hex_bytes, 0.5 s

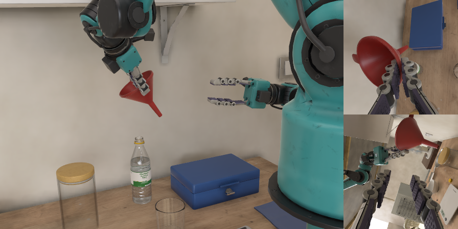R 122 209 1008, -92 -13 -36, -15 99 2, 40. L -84 182 958, 27 73 63, 62 37 -69, 4. Camera 570, -1 26 97, 100 2 0

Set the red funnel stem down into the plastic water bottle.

8008008018007FF800A8B7F57679D184C431A37FFF
